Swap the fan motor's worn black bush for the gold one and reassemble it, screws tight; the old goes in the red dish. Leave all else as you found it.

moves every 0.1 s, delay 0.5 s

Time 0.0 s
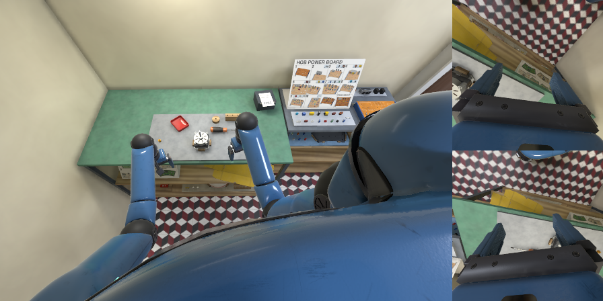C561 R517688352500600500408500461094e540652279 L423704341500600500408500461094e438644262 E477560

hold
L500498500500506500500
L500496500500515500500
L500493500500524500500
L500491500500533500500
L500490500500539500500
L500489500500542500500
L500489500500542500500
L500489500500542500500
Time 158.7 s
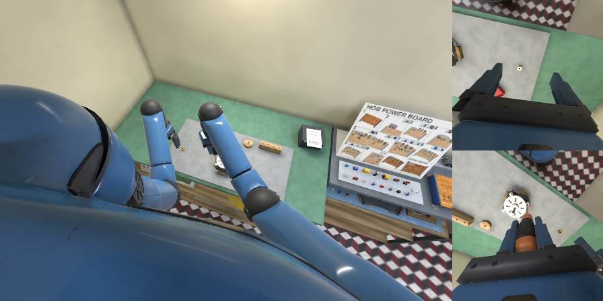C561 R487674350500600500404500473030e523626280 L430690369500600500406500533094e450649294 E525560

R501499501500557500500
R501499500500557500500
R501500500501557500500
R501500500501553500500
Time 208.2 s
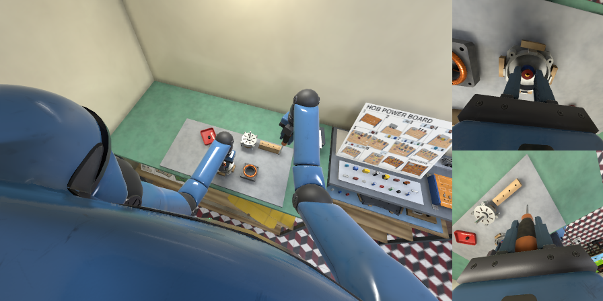C561 R565671361500600500571500430030e558629283 L498721356500600500406500533028e463651284 E525560

hold
L500500500500500500496
L500500500500500500508
hold
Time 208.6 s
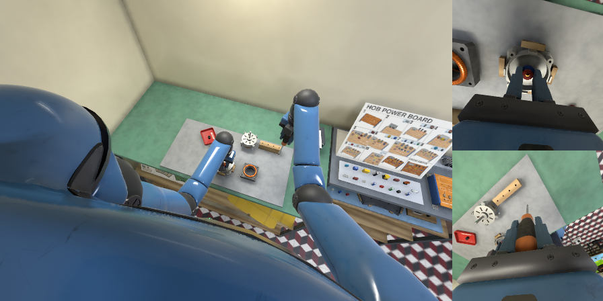C561 R565671361500600500571500430030e558629283 L498721356500600500406500533022e463651284 E525560

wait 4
L500500499
L500500498
hold
L500500499500500500510
L500500500500500500509
hold
hold
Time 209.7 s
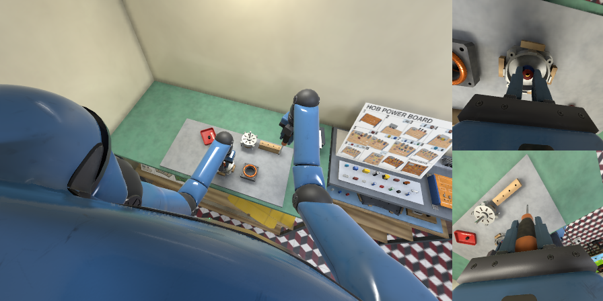C561 R565671361500600500571500430030e558629283 L497721355500600500406500533021e463651284 E525560

hold
hold
hold
hold
L500490499
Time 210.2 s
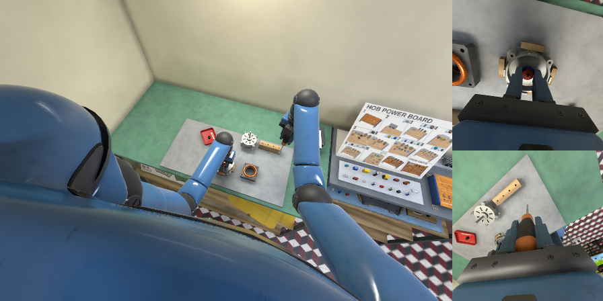C561 R565671361500600500571500430030e558629283 L497721355500600500406500533030e463651284 E525560

L502480499
L507477497
L514479495500500500540
L522485492500500500540
L529492490500500500540
L537497488500500500540
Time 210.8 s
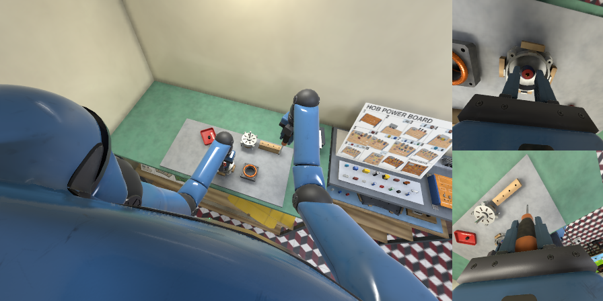C561 R565671361500600500571500430030e558629283 L498719355500600500406500533030e463651283 E525560

L541499486499500500540
L540499486499500500532
L535499488
L527500491
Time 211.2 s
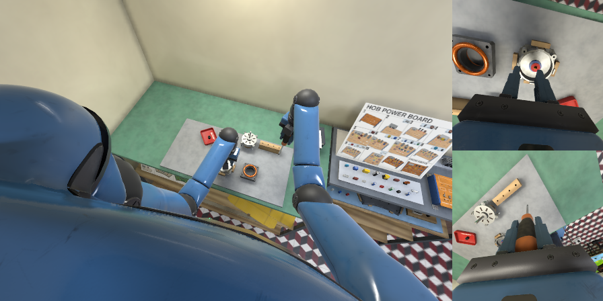C561 R565671361500600500571500430030e558629283 L504711353500600501406500533033e464651283 E525560

L519500493
L510499496
hold
L499500500
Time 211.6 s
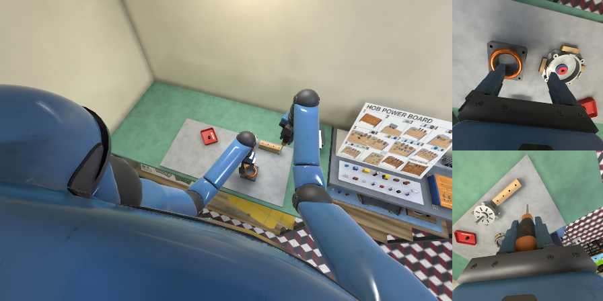C561 R565671361500600500571500430030e558629283 L521710347499600500406499533091e470650286 E525560

hold
hold
hold
L500508499
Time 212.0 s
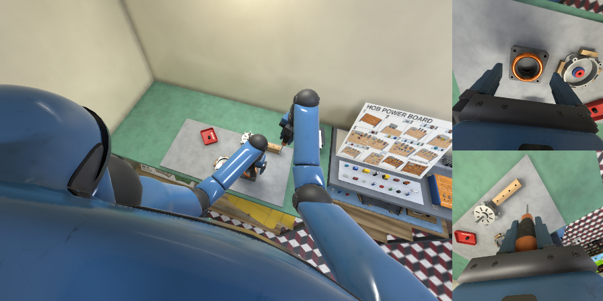C561 R565671361500600500571500430030e558629283 L529710344499600500406500533094e474649287 E525560

L500517499
L500519500
L500517500
L500514500
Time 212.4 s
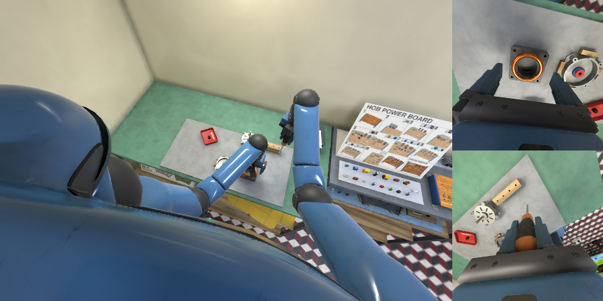C561 R565671361500600500571500430030e558629283 L529710344500600500406500533094e474649287 E525560

L500510500
L500505500
hold
hold
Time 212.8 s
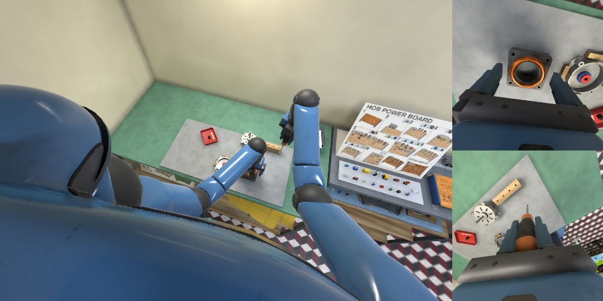C561 R565671361500600500571500430030e558629283 L529717344500600500406500533094e474649288 E525560

L500500499500500500473
hold
hold
hold
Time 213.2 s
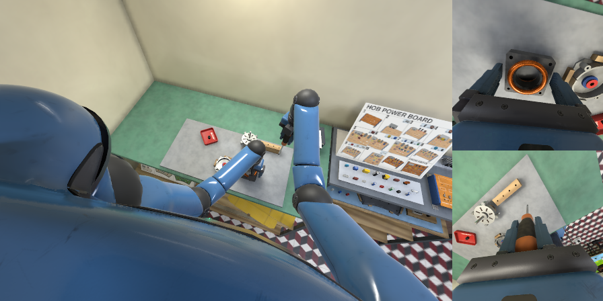C561 R565671361500600500571500430030e558629283 L529721345500600500406500533094e475648288 E525560

hold
L500499500
hold
hold
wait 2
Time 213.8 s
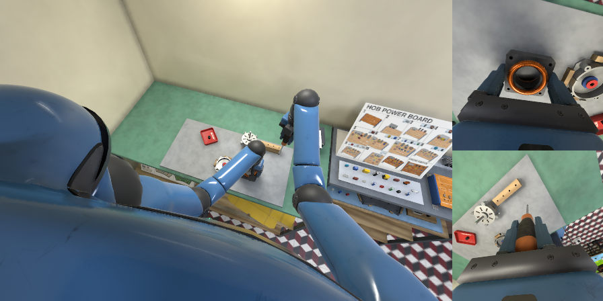C561 R565671361500600500571500430030e558629283 L529721344500600500406500533079e475648288 E525560

hold
L500498500
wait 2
L499488500
L498478501
L493473503
L486472504
L479477506
L472485509
L463492511
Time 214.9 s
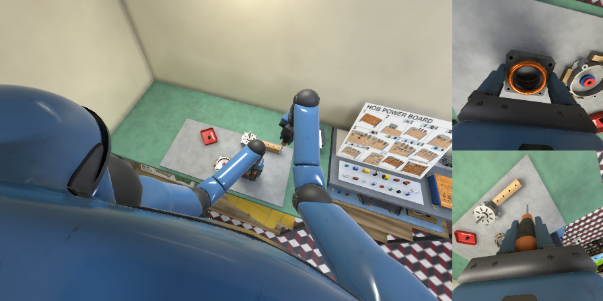C561 R565671361500600500571500430030e558629283 L529718344500600500406500533079e474649287 E525560

L458496514
L459498513
L464498511501500500500
L473498508
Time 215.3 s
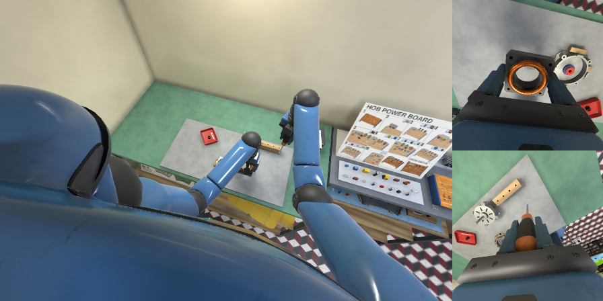C561 R565671361500600500571500430030e558629283 L522708347500600500406500533079e471649286 E525560

L482497506
L491497503
L497498500
hold
